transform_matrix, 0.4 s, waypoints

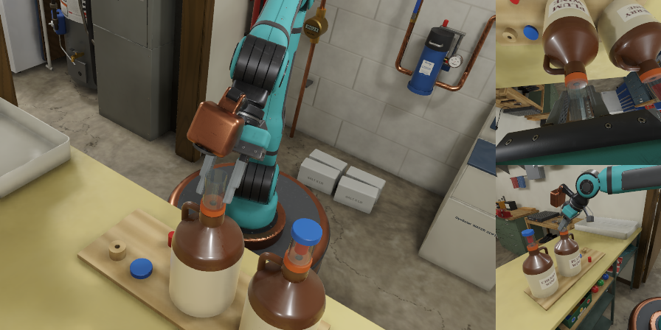R 644 -37 1074, 64 -12 -76, 17 99 -1, 36. Camera 1217 46 1591, -79 -5 -61, -17 98 14
matrix: -0.753 0.167 0.637 0.644 0.120 0.986 -0.117 -0.037 -0.647 -0.011 -0.762 1.074; gripper: 0.036

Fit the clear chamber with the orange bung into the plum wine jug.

matrix: -0.774 0.167 0.610 0.648 0.125 0.986 -0.111 -0.038 -0.620 -0.010 -0.784 1.054; gripper: 0.031
